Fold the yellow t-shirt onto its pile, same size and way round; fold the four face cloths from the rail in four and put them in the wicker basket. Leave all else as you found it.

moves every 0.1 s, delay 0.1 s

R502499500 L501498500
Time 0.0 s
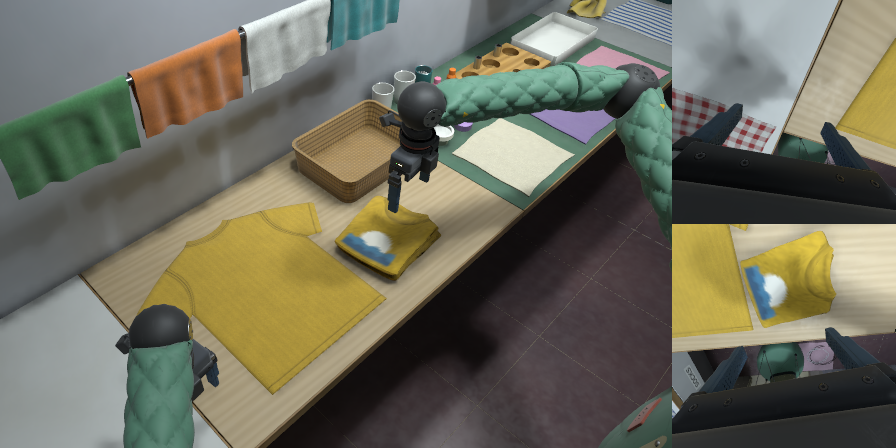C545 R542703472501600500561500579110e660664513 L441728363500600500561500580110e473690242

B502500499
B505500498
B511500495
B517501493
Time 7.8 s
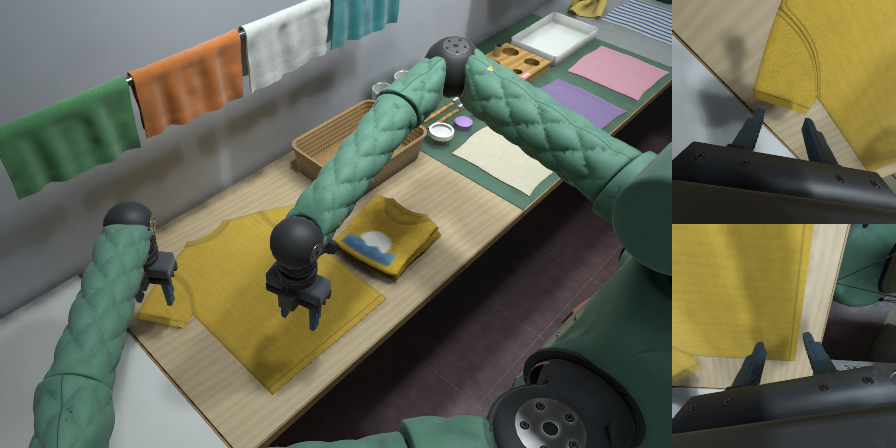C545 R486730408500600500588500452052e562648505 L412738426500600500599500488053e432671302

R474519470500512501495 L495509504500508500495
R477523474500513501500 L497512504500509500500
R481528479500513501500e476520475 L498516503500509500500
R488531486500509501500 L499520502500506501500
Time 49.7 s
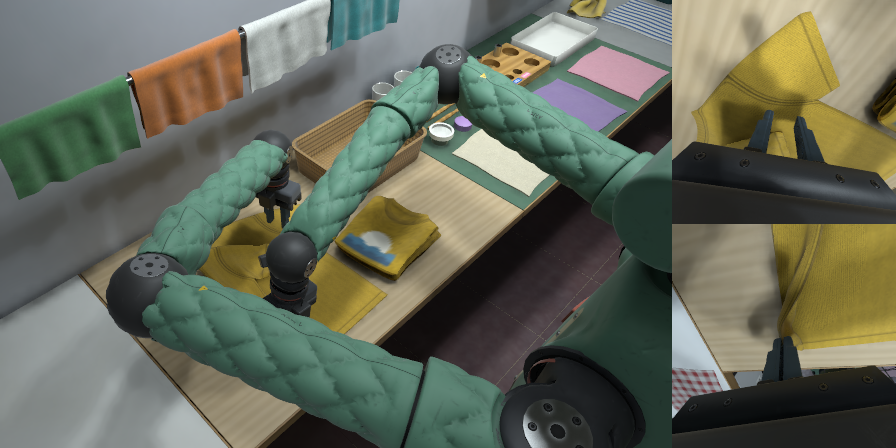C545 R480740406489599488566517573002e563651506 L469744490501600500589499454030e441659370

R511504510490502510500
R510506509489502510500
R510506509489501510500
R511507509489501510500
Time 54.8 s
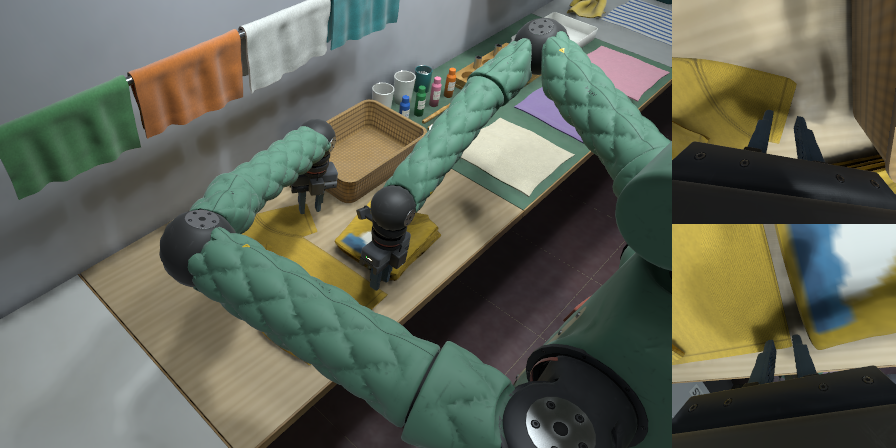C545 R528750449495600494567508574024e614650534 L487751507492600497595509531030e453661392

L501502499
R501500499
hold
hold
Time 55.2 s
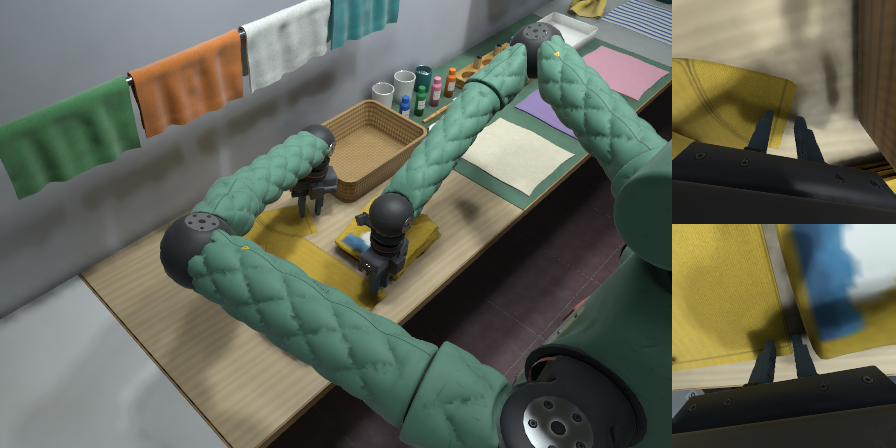C545 R528753449495600494567507574024e614652534 L487753507492600497595508531030e453662393

hold
hold
R499498498 L500499498
R499498498 L499499497
hold
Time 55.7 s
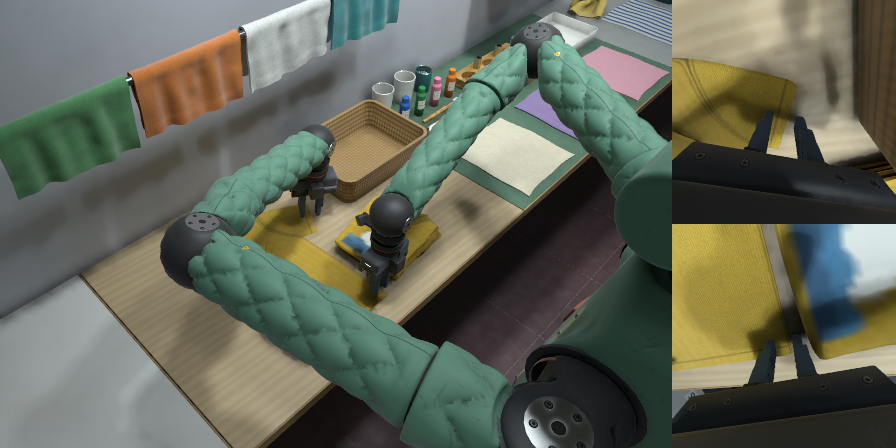C545 R528753448495600494567507574024e613652534 L487753507492600497595508531030e453662392

hold
L500498498
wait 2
R500500498 L500499499
L500500499
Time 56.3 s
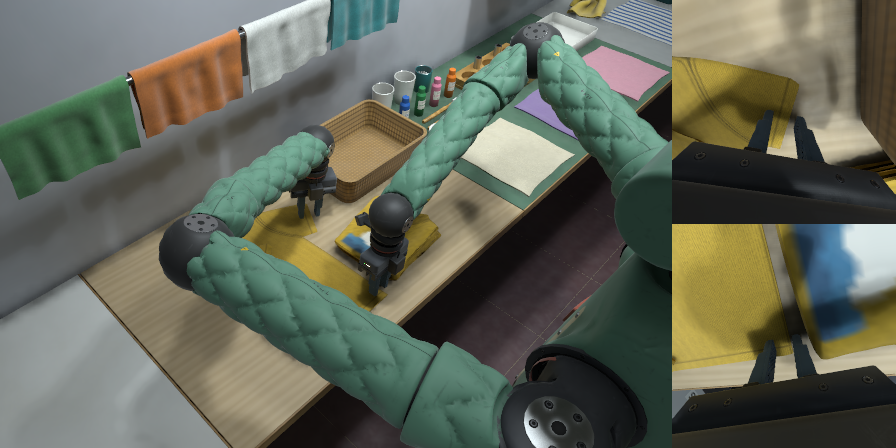C545 R528753448495600494567507574024e613652534 L487753506492600497595508531030e453662392

R500501499 L500501499
R500501499500500500497 L500501498500500500496
R500501498 L499501498
R499501497 L499501498500500500493
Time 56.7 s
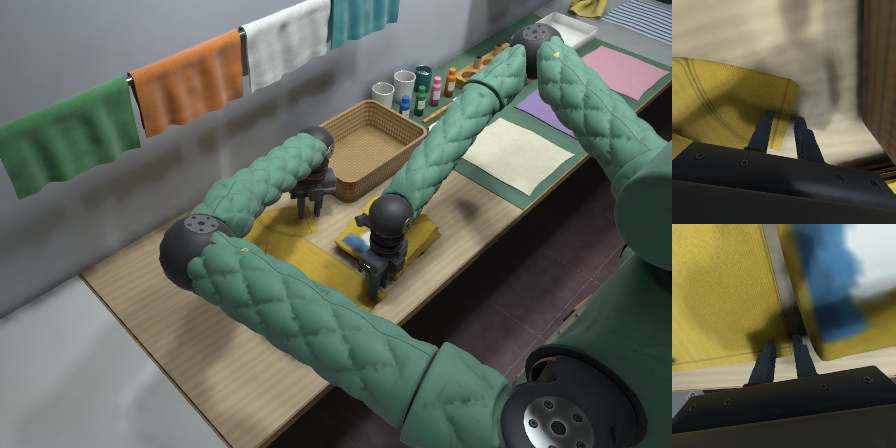C545 R528754448495600494567507574024e613653534 L487754506492600497595508531030e453662392

L498500498
R499501498500500500496 L498500498501500500497
R499501498 L498500498
L499501498500500500494
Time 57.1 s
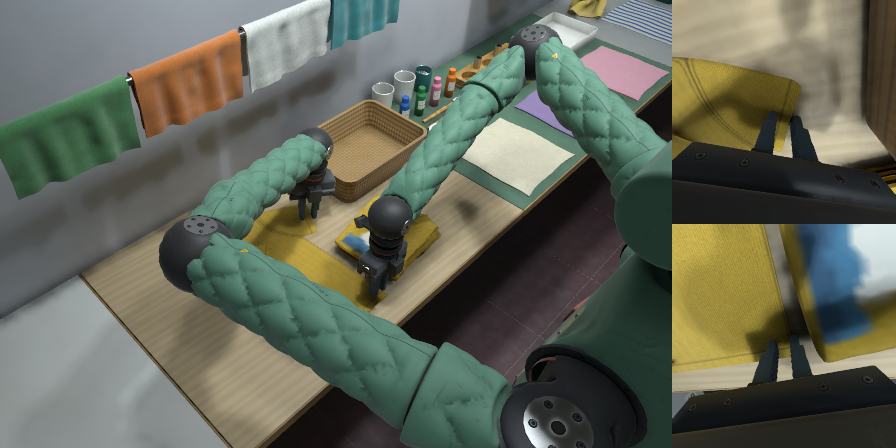C545 R527754448495600494567508574017e612653534 L486755506492600498595508531020e453663391

R499500497501500500497 L498501498
R499501497501500500494 L498501498500500500497
hold
R499501498500500500494 L498500498500500500494
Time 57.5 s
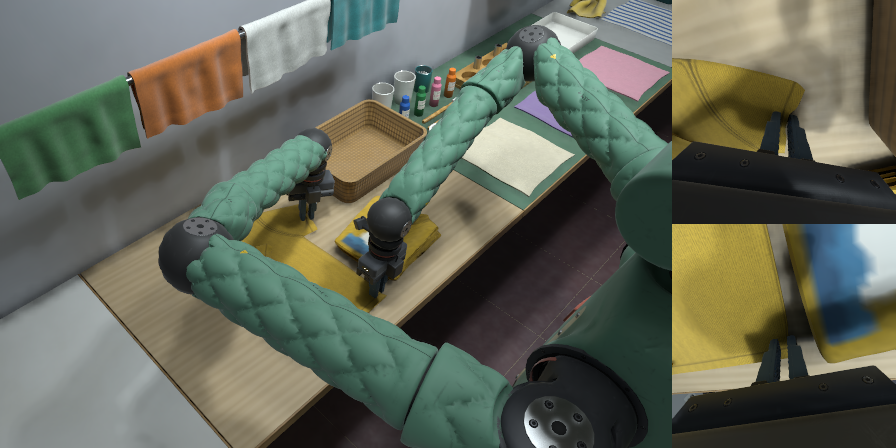C545 R527755447495600495567507574011e611654533 L485755506492600498595508531011e452663391

R497500496500500500494 L496500498500500500494
R496500495 L495500497
L495500497
hold
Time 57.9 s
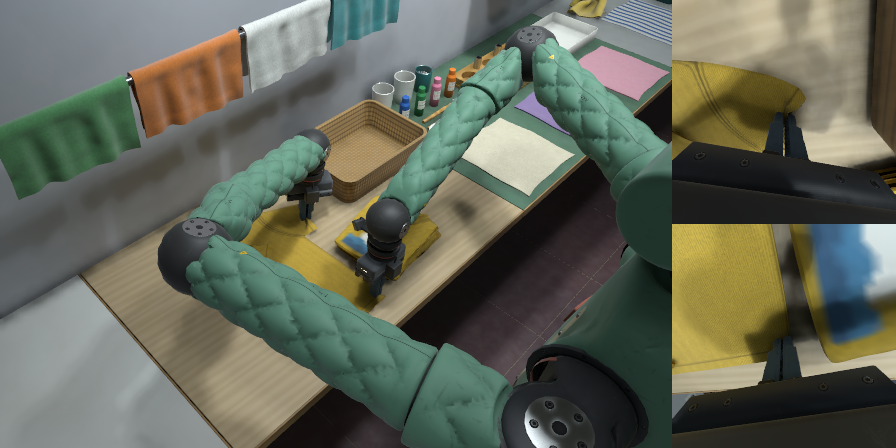C545 R526755447495600495567507574001e610654533 L484755505492600498595508531004e452663391

hold
hold
hold
R500496499 L500500498500500500490
R500494498500500500523
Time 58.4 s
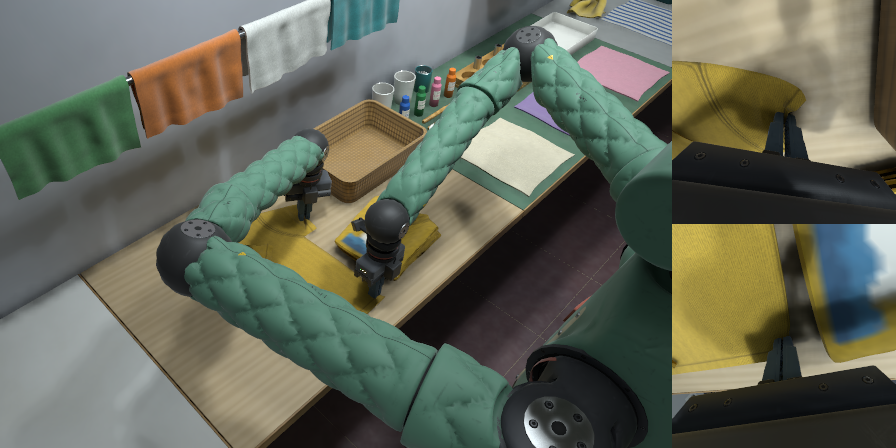C545 R526755446495600495567507574001e610654533 L484755505492600498595508531004e452663390

R498495497502500498500
R497497496504500497500
R497499496504500497500
R499499497503500498500
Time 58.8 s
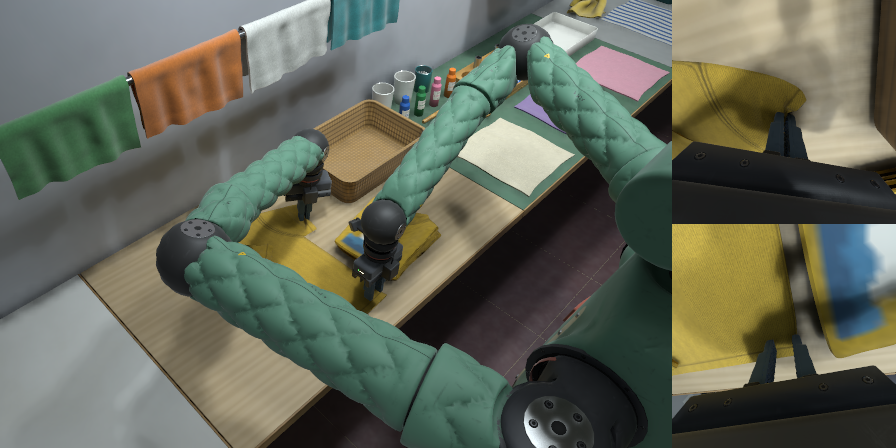C545 R525754445498600498567503574024e607652532 L483755505492600498595509531004e452663390

hold
hold
hold
R500499499
hold
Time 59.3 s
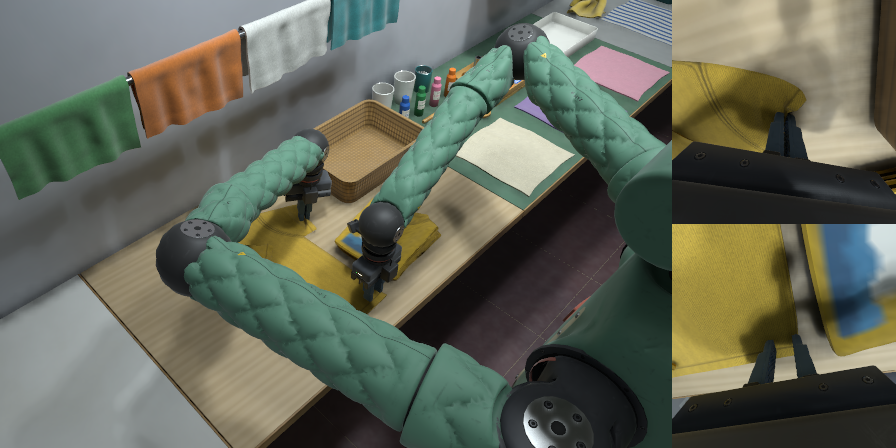C545 R525754445499600500567501574024e604651531 L483755505492600498595509531004e452663390

R500500499500500499500
R500501499
R500502498
R500502498500500500497
R500501498
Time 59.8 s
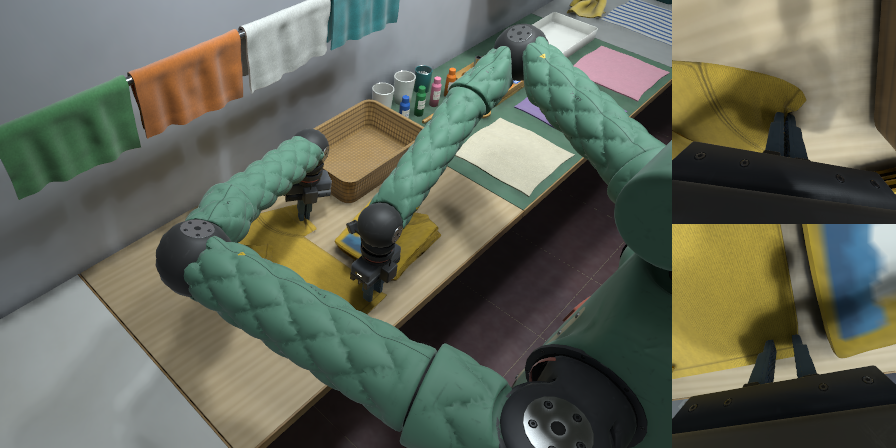C545 R525754445500600500567500574024e604652531 L483755505492600498595509531004e452663390

R500501498500500500492
R499502498
R499502498
R499501497
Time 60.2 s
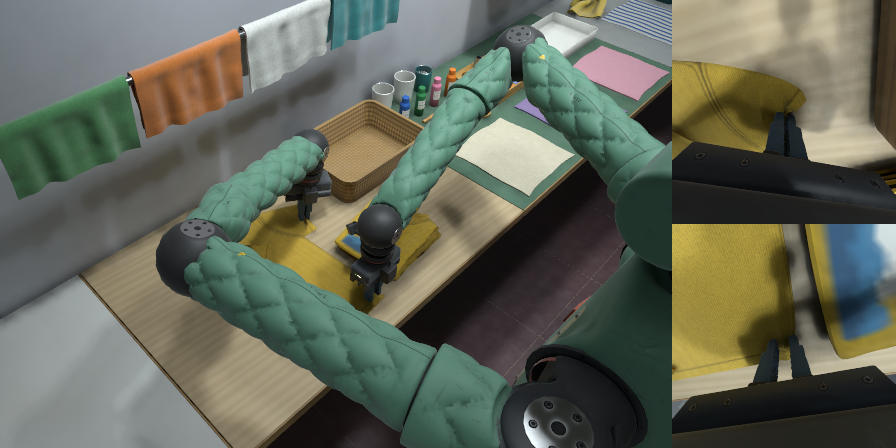C545 R525755445500600500567500574016e603652531 L483755505492600498595509531004e452663390

R499501497500500500496
hold
R499501497500500500494
R498502496500500500494
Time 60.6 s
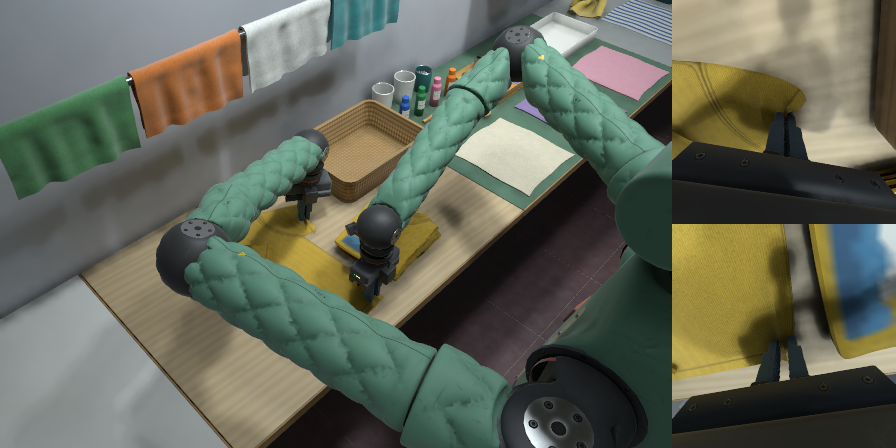C545 R524755445500600499567500574012e603653530 L483755505492600498595509531004e452663390

R497502495
R498501496
hold
R500501498500500500490
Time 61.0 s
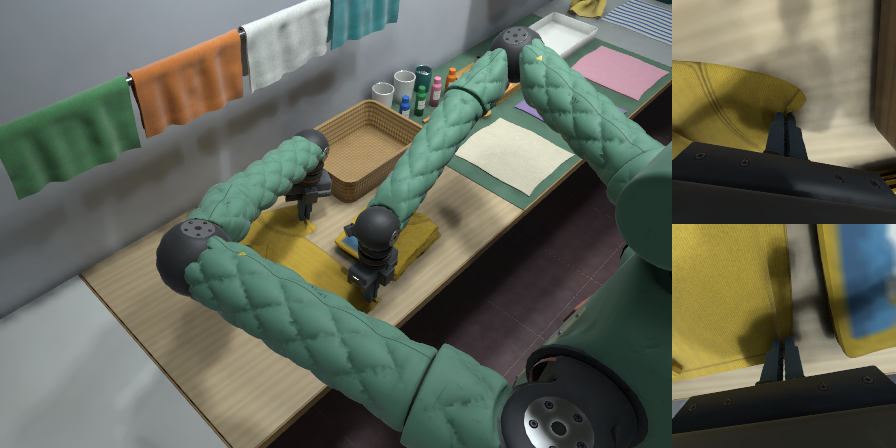C545 R523755444500600499567500574005e601653530 L483755505492600498595509531004e452663390

hold
hold
R500502499
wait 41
R500501498 L499498498500499499500
R500500498501500499500 L498495497500498498500
R499497498502500499500 L495490494501497497500
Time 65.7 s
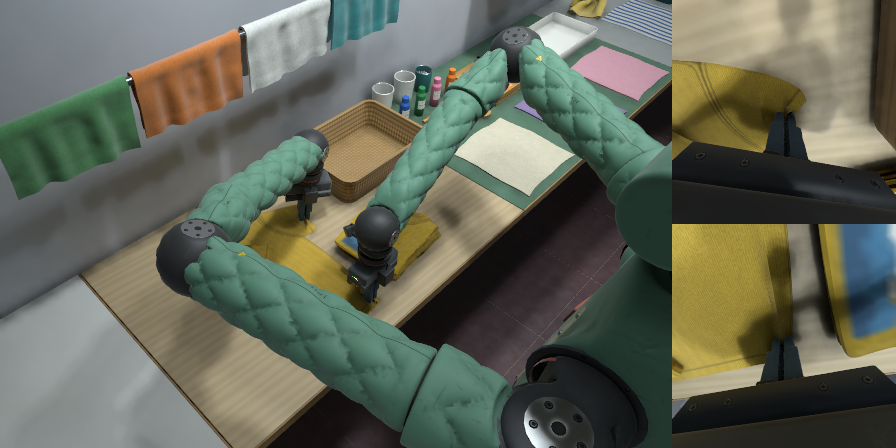C545 R523755443500600499567500574004e601653530 L483755505492600498595508531004e452663390

R498495497502500498500 L493484492502496497500
R497492495503500498500 L492480490502494496500
R497491495504501497500 L491478489502493495500
R496491495504501497500 L490478488502493494500
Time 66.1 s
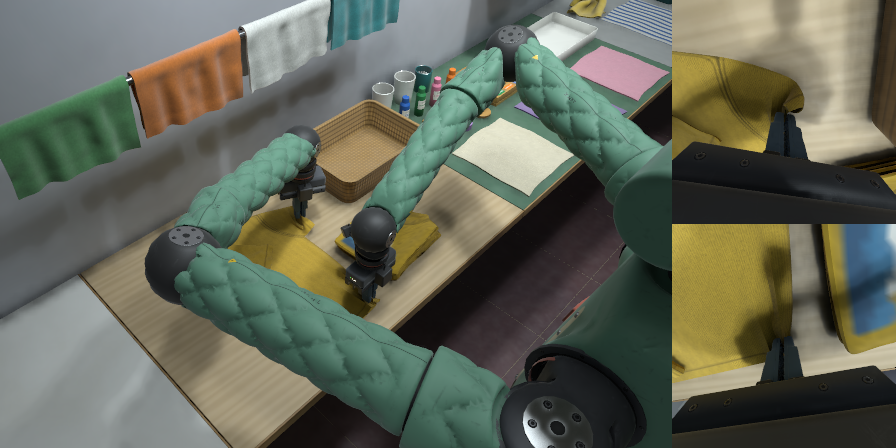C545 R523753443502600502567497574004e598651528 L481750503497600499593503537004e448662385

R496492495504500497500 L489480486502493494500e491499483
R496492495504500497500 L488480486502492494500
R497493495504500496500 L488481486503491495500
R497493494505500495500 L488481486504490494500
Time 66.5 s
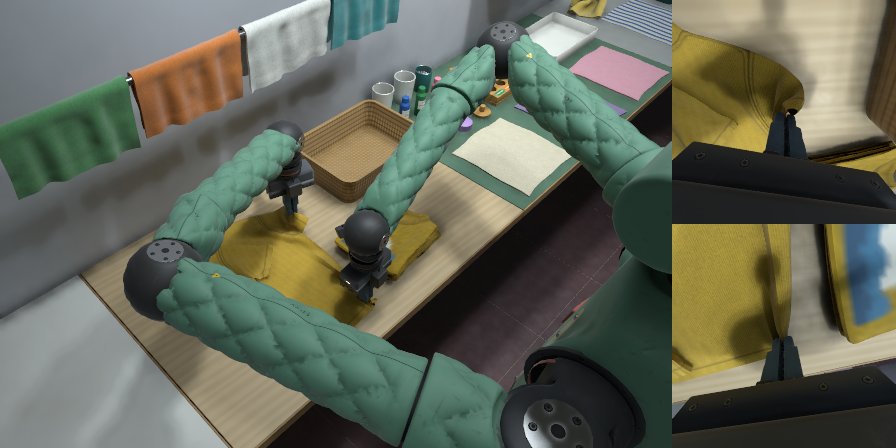C545 R521750441507599508567490573004e592648525 L476742498505600502588495546003e444660376

R497494494505500495500 L488482486504490494500
R496494494505500495500 L487483486504490494500
R496494495505500495500 L488484485504490495500
R496495494506500495500e477495486 L487485484504489494500e490504476
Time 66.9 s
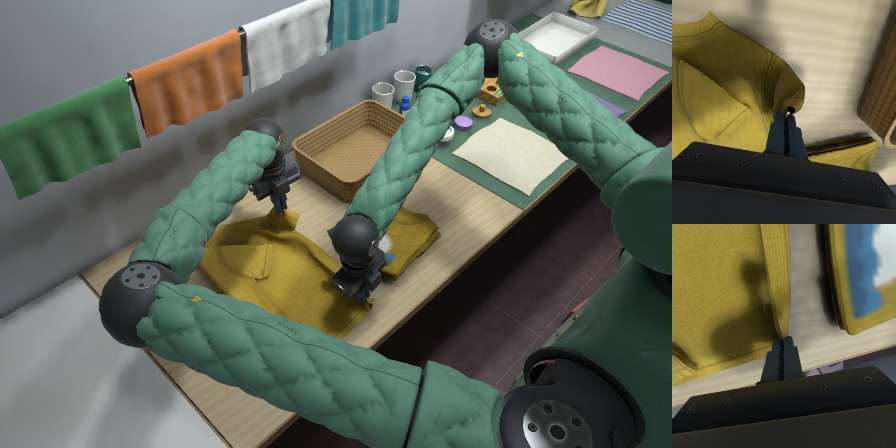C545 R519748439513598514566480572004e585645521 L471734492512599509580485558003e439659364

R496495494506500495500e477494485 L487486484504489494500e491504475
R495496493506500495500 L487490483505489494500e492508474
R495498493506500495500 L487495483506489494500e492513471
R495498494506500495500 L488498484507489494500e493513471
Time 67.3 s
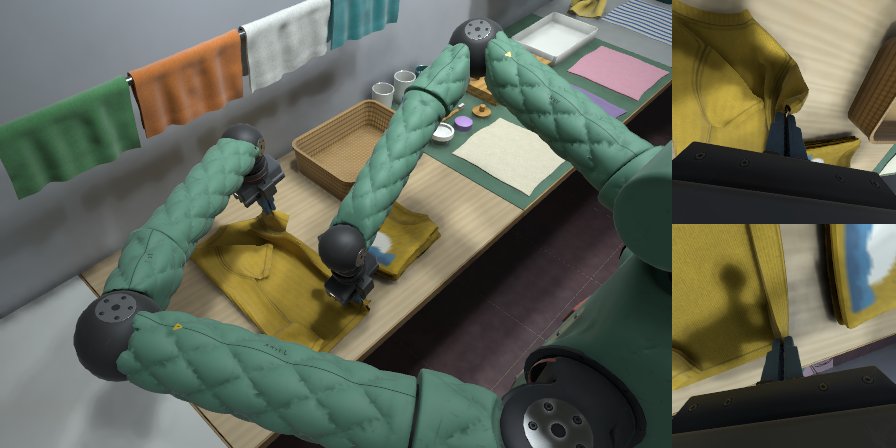C545 R517747436521595522564470570004e575641514 L465730485518597518569475568003e435660351

R496499495506500495500 L488503485507489494500
R497500495506500495500 L488507485507488494500
R497501495506500494500 L488509485507488495500
R497502494506500494500 L488510485508489495500
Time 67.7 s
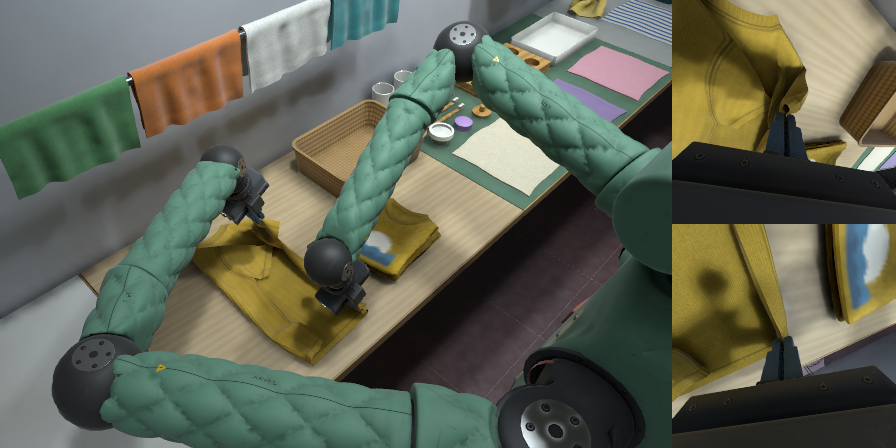C545 R514746434527591530562459567004e567640508 L459731479522593531554462575003e432664337

R496501494506500495500 L488512486508489495500
R496501495506500495500 L489512486508489495500
R497502495506500495500 L490512486508490496500e500516475
R498503495506500495500 L489513486508491497500e500513475
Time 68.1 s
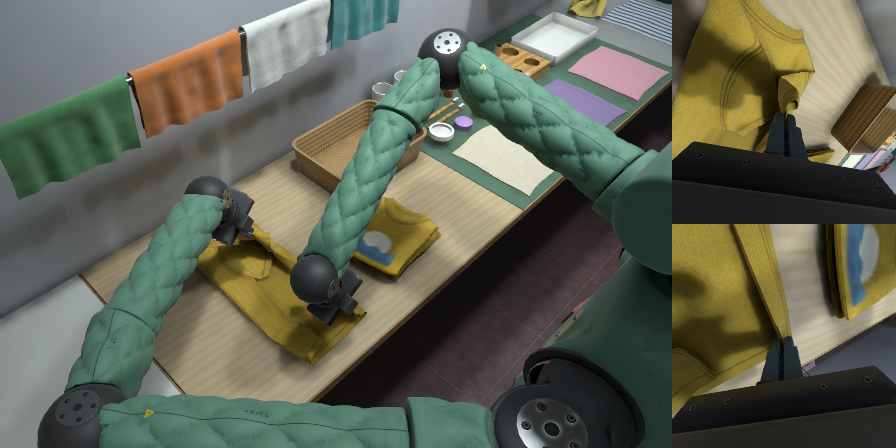C545 R512748432535586538558449563004e559640500 L454736473522587544539450578003e431671323

R497503495506500495500 L489515486508491497500e501516478
R498504495505500495500 L490517487507491497500e501518479
R496501496505500495500 L490514488507491497500e502516480
R498503496505500496500 L492515489506492498500
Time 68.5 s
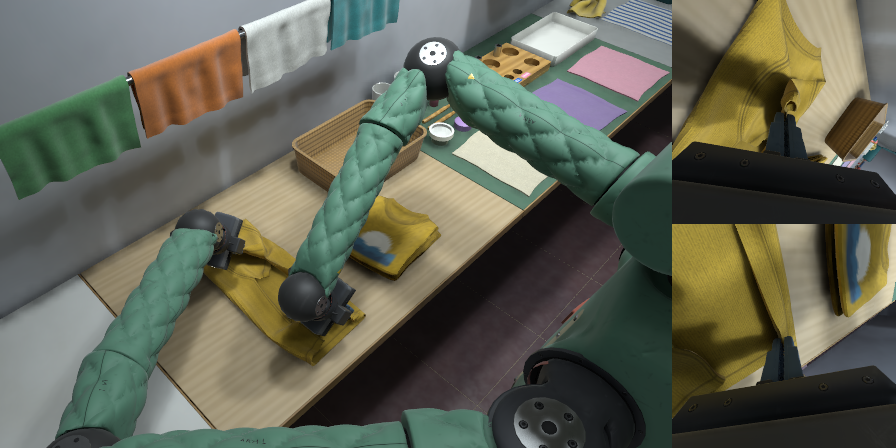C545 R511749430541580545554440559004e552641494 L449743467520580556526440576003e431675312

R498502497504500497500 L493513491506494499500
R500503498503500498500 L496510493504496499500
L498505496503497499500
R501500500501500499500
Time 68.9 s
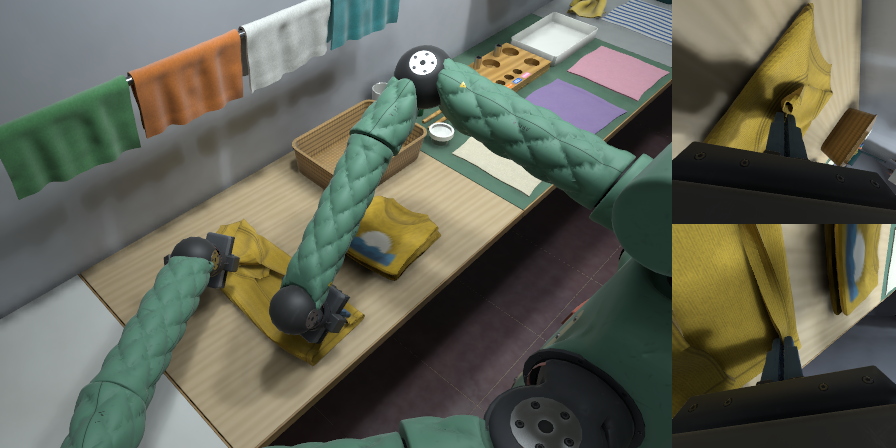C545 R509751428545575549551434555004e547643489 L445749463516575564518434573003e432679304

L501500500
hold
hold
hold
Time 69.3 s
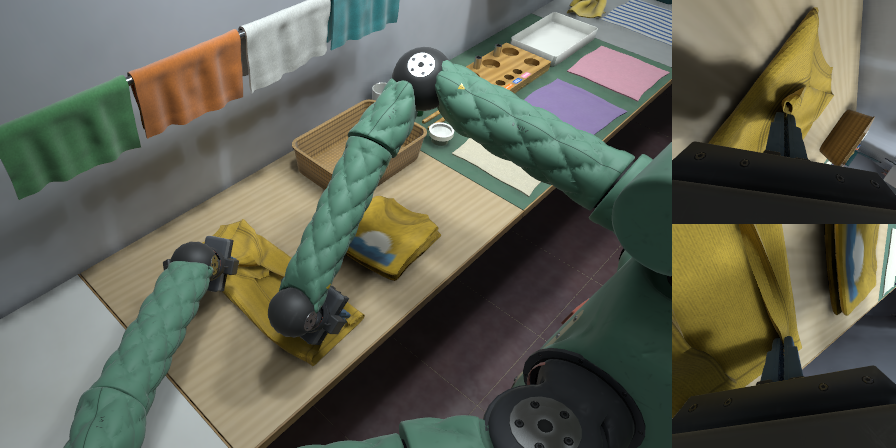C545 R509751428545574550550433555004e547643488 L445750463516574565516433572003e432680303

hold
R502498500 L502498500
R503498501 L504498501
hold
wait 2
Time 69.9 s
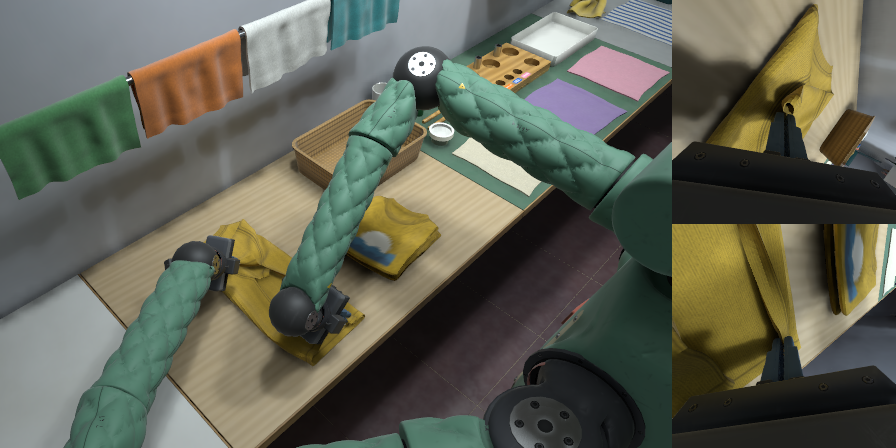C545 R510751429545574550550433555004e547643488 L445750463516574565517433572003e432680304

R502499500500500500510 L501498500500500500510
hold
hold
hold
R501498499500500500497
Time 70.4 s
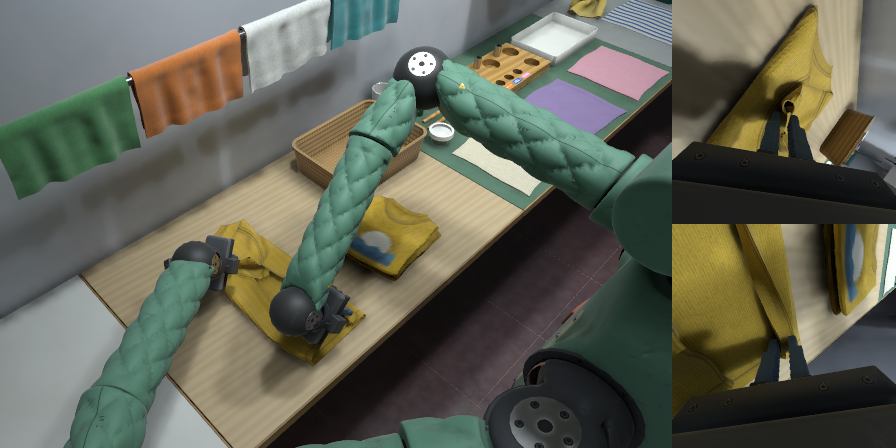C545 R510751429545574549550433555014e547643489 L445749463516574565517433572013e432680304

hold
R501499500500500500496
R501499500500500500509
hold
hold
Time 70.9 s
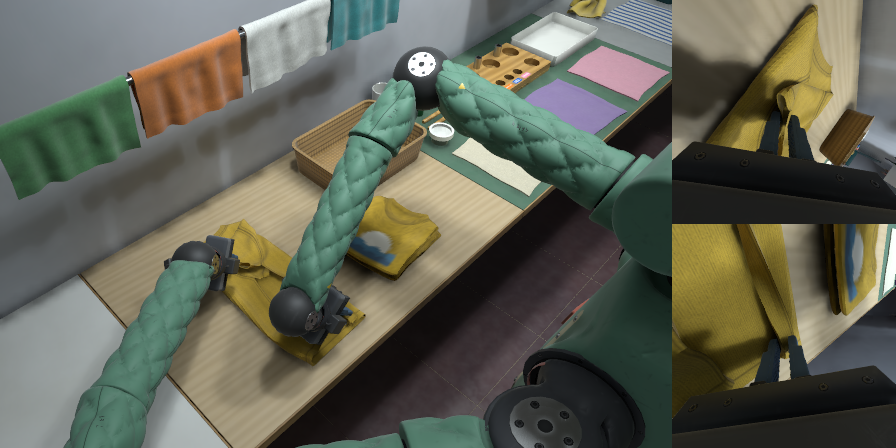C545 R510751428546574549550433555014e547643488 L445749463516574565516433572013e432680304

hold
hold
R501499500500500501504 L502498499500500500504
R500499499 L501498498
R499498498 L501498497
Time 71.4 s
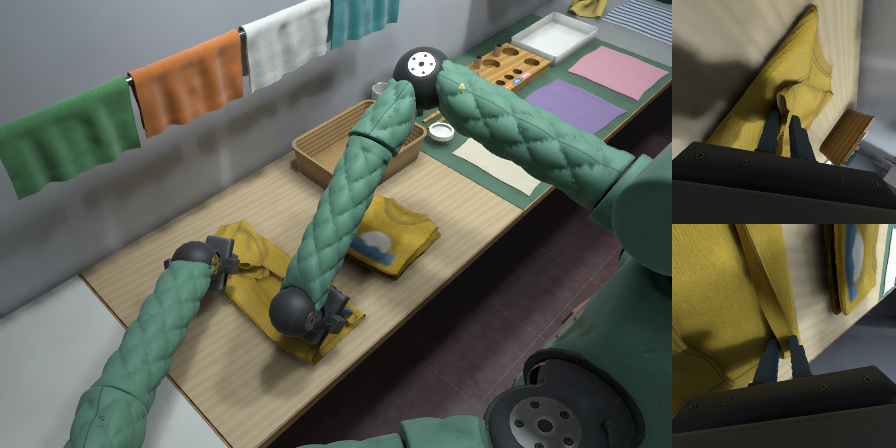C545 R510751428545574549550433555017e547643488 L445749463516574565516433572017e432680304

R497498495 L500498494
R495497492 L499497490
R492496489 L498496486
R491493489500500500503 L498493485500500501503
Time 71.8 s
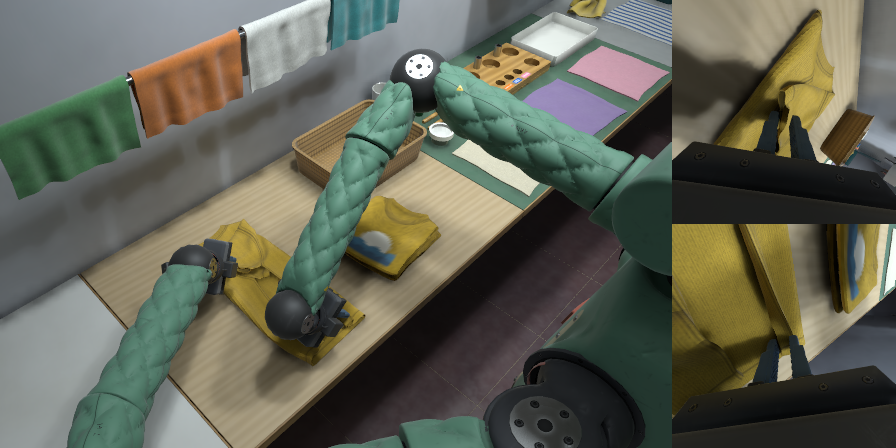C545 R508751426545574549550433555017e545643487 L444749460516574565516433572017e432680301

R490488488 L498488484
R491483488500500500505e492495487 L498482485500500500507e502492488
R492477489 L498477485
R493475491 L499474488
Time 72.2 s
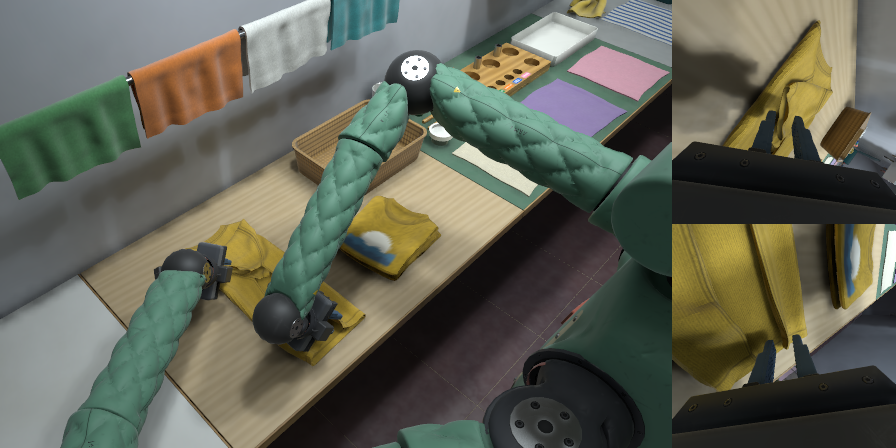C545 R503746421545574549550433555025e543642483 L443744453515574566516433572024e433678294

R495477494e496480487 L500477492
R497482496e495474483 L500482495
R499489498e496483487 L501490498
hold
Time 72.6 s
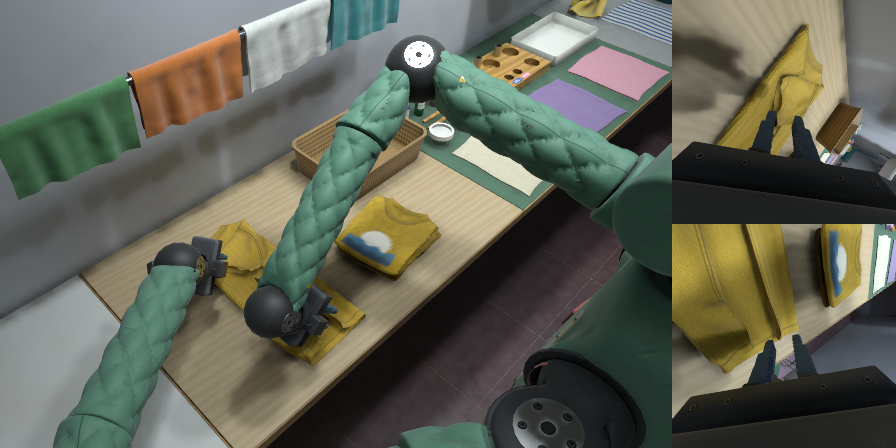C545 R501737419545574550550433555025e542632478 L442736450516574565516433572024e434674290

hold
hold
hold
R501499501 L501498500 B499500500
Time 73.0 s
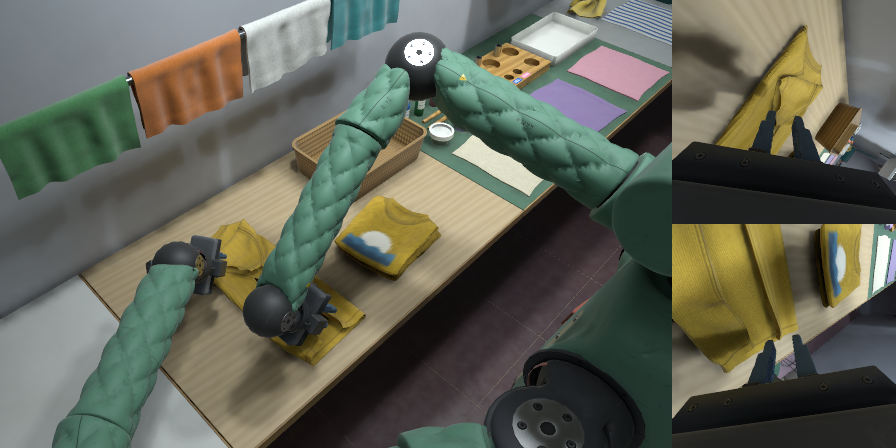C545 R501737419545574549550433555025e542630477 L442736450516574565516433572024e434674289

R499499502 L499498502 B496500500
R497499504 L497498504 B493500500
R495498506 L496497506 B491500500
R494498508 L495497508 B490500500
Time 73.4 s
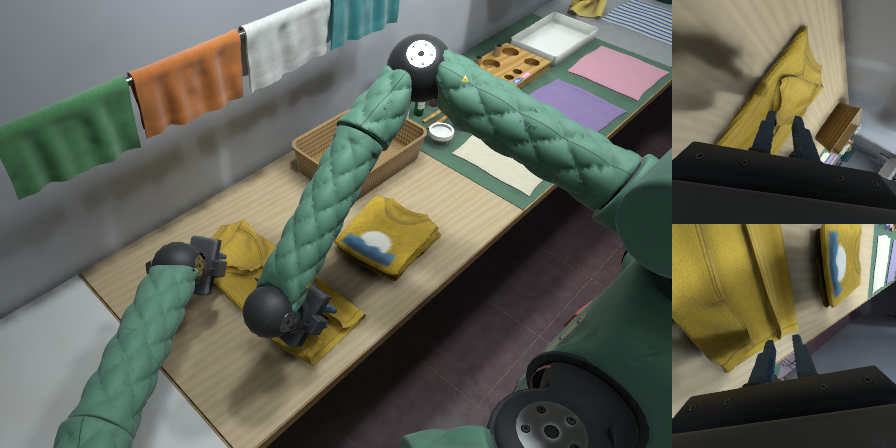C545 R501737418545574550550433555025e543630476 L442736450516574565516433572024e435674289

R492499509 L492499510 B488500500
R491499510 L491499510 B486500500
R490499510 L490499510 B484500500
R491498510 L491498510 B484500500
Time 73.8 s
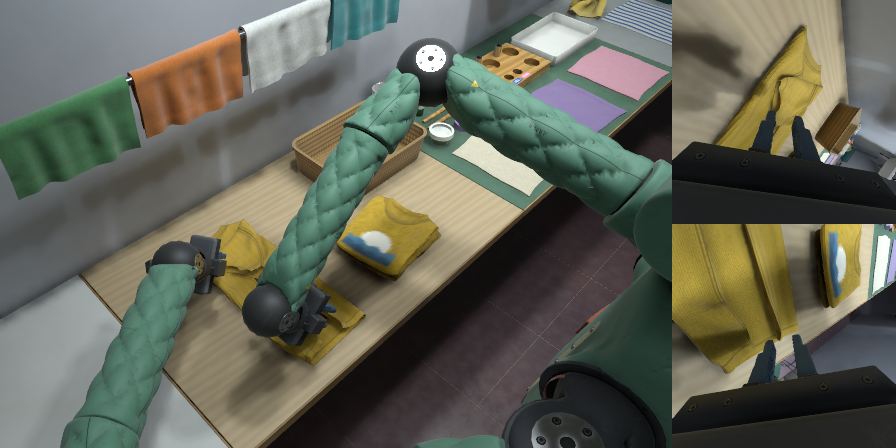C545 R500737419545574549550433555025e547631473 L442736450516574565516433572024e437675289

R491498511 L491498511 B484500500
R490498512 L491498511e498503516 B484500500
R490499511 L490499511e498501516 B484500500
R491499509 L491498510e498502516 B486500500
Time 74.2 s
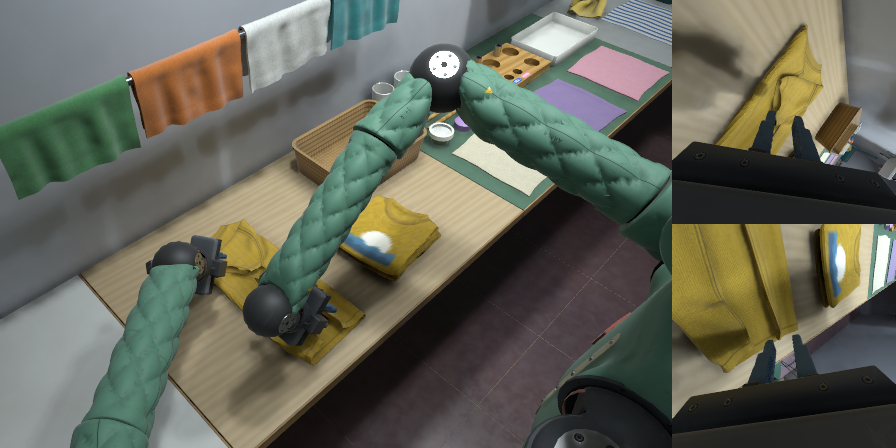C545 R501737419545574549550433555025e552631470 L442736450516574565516433572024e442675289

R493499508 L493498508e499506513 B488500500
R494499507 L494498507 B489500500
R495498506 L495498506 B491500500
R498499504 L498499504 B494500500
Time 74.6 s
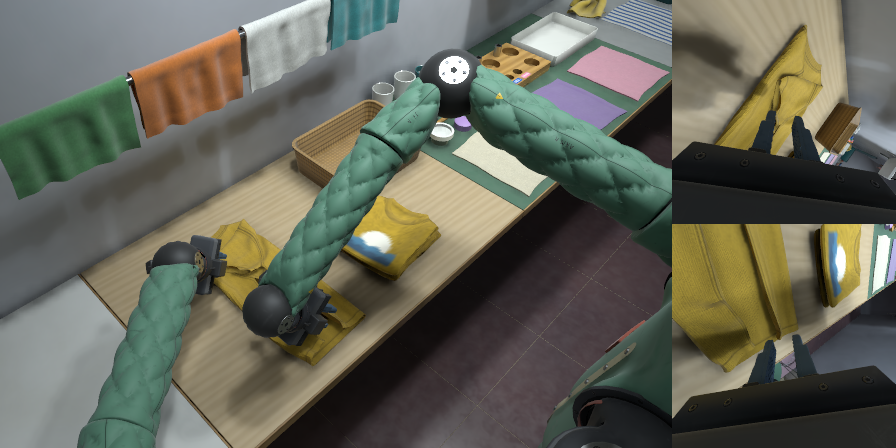C545 R501737418545574549550433555025e556632466 L442736450516574565516433572024e445675289

B496500500
hold
R501499500 L501498500
hold
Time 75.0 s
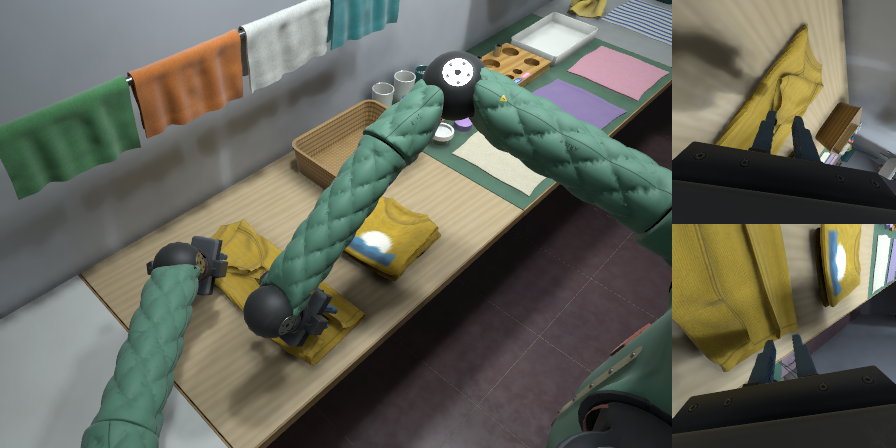C545 R501737418545574549550433555025e557632465 L442736450516574565516433572024e446676289

hold
hold
R501497503500501501500 L501498500500502501500
R499497507499503501500 L499498501499504502500
R496496513497506502500 L497499503498508503500
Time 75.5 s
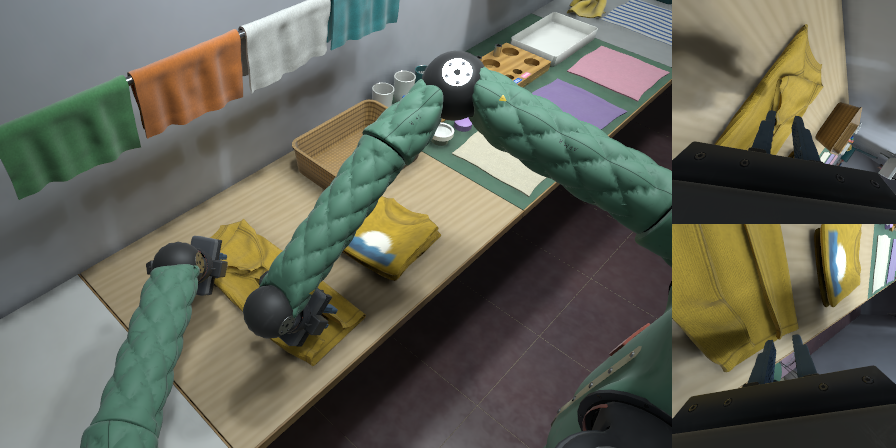C545 R501737419545574549551433555025e557632465 L442736450516574565517433572024e446676289

R494495518496508504500 L495499505497511504500
R492493524496511505500 L493500506497514505500
R490493526496512505503 L492498506497516506503
R489493527495513505500 L492499505496517507500
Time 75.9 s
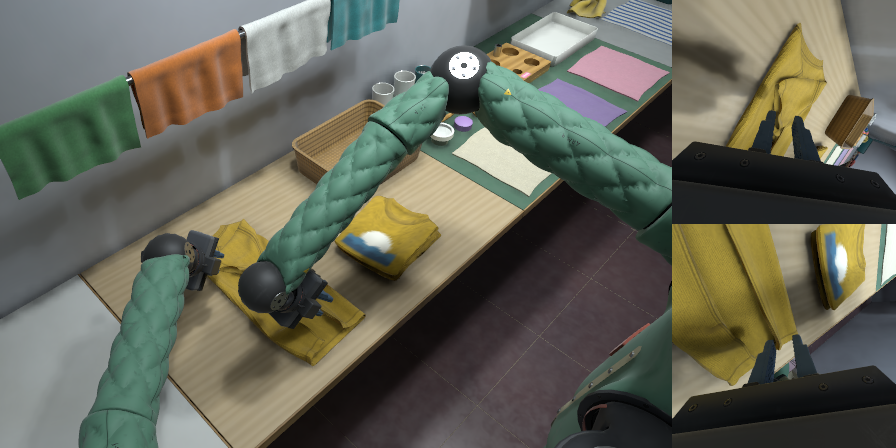C545 R498736426547579540560438551025e562633472 L439736451521577560532437571024e446677294

R489494526495513506500 L491499505496517507500
R489495527495513506500e510510515 L492499506496517507500e499501532
R488496526495512506500 L492499505496517506500e500499532
R487496526495512505500 L492498505496518507500
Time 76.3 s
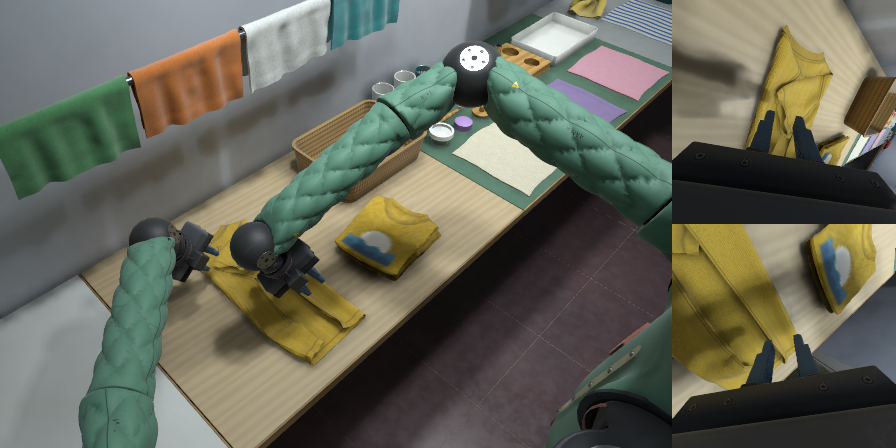C545 R493734437547584526573446543028e568635480 L435737454527582550553444563027e445677302

R488497524495512505500 L492500504496517507500
R487497524495513506500 L492499505496517507500
R486497524495513506500 L492499505496517507500
R485498524495513506500 L492499505496517507500
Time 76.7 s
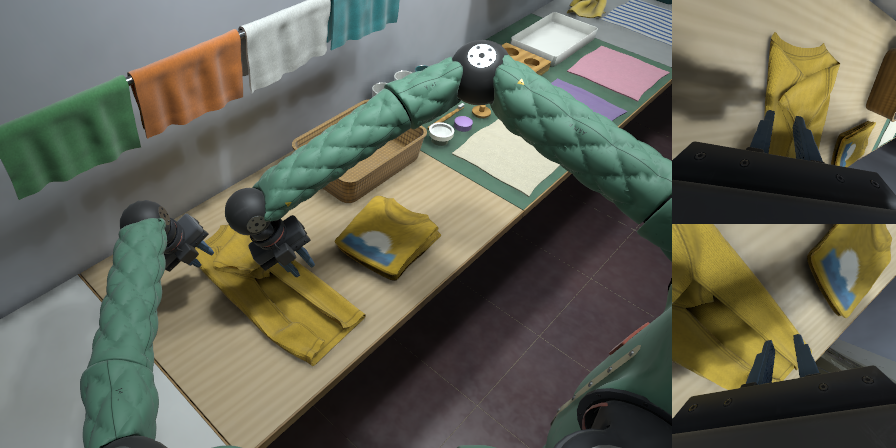C545 R487733447544589511583455533028e573638486 L431737456531587538573453550027e446675312

R485498523495513506500 L492499504496517507500
R485498522495513506500 L492500504496517506500
R484498522495513505500e498516502 L493499504496518506500e505498534
R483499522496513505500 L493500504497517507500e505497533
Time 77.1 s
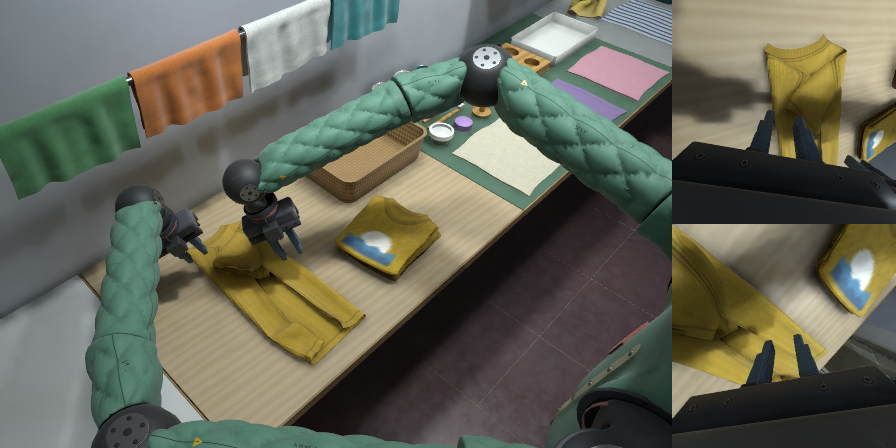C545 R480733457537593497591464519028e577642491 L428737458530592525587462532027e447674322

R482499521497514506500 L493499504499517507500
R483500520498515507500 L494500505500517507500
R482499521499516507500 L495500506502518506500
R482502521500516507500 L496501508503518506500
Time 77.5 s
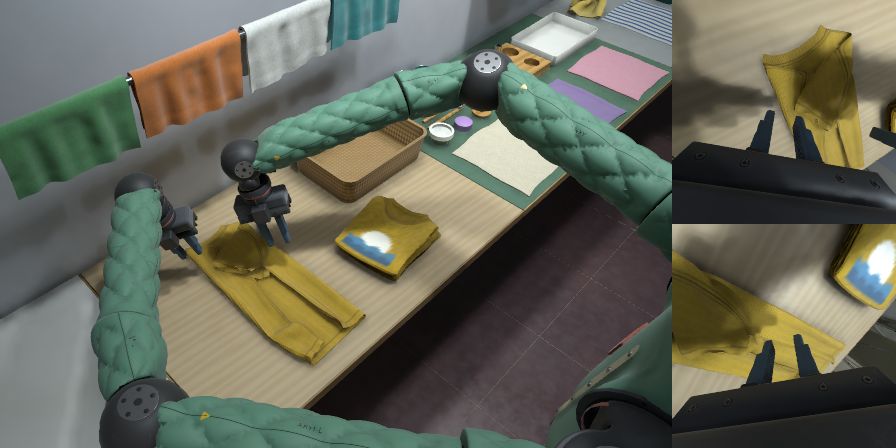C545 R472733466528595486596472502028e579646493 L424738460527595516595471510027e448672329

R481504521501516507500 L495502507503518506500
R481505521501516507500 L497503509503517506500
R481504521500517507500e492516495 L497503509503517506500e507504526
R481505521500516507500e492517495 L498503510503517506500
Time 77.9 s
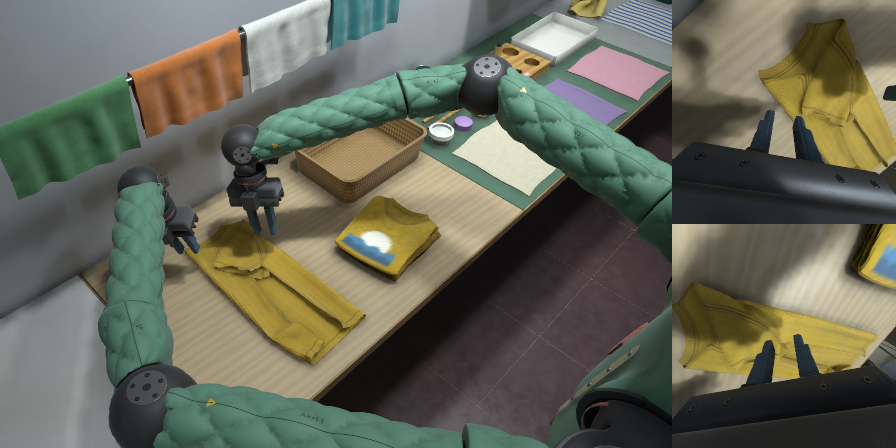C545 R463735475515597481596481479028e579650494 L422740463523596514597479484027e449673334

R481506521500516507500e491518494 L500503511503518506500
R481508519500516507500 L500505510503517506500
R480508520500517507500 L500506511503518506500
R480508519500516507500 L500505511503517506500
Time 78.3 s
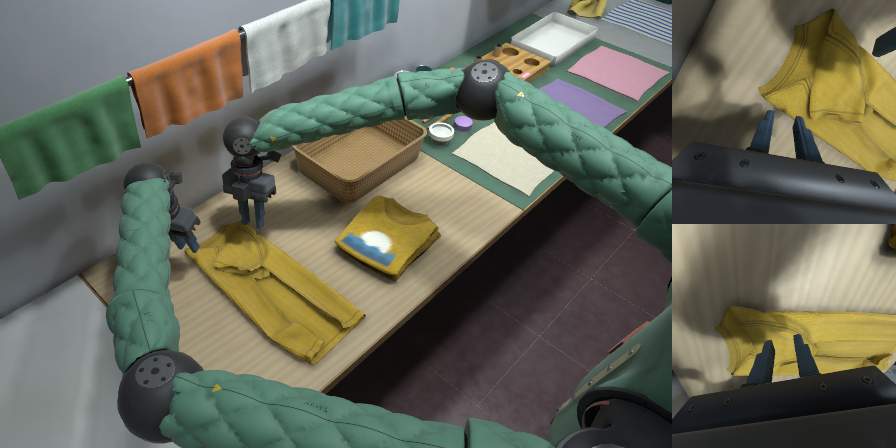C545 R455738483501598479590489457028e579653494 L421742467518598512591488459027e450673340

R480509519500516507500 L501505511503517506500
R482509516500515506500 L501504510502516505500
R484507514501513506500 L502504509502514504500
R489504510501509504500 L502502507502510503500
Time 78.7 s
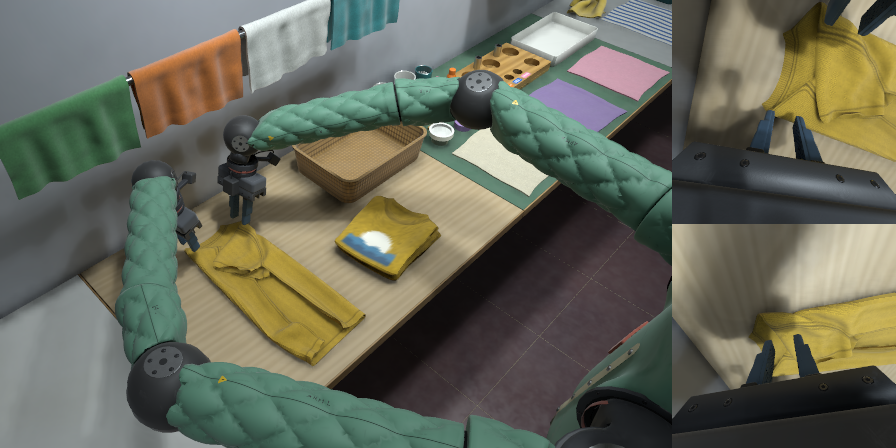C545 R446743491488597479578496438028e577658493 L420745472514598512578496438027e452675344

R494502506500506503500 L501501503501506503500
R498500502 L501499501
hold
R501498500
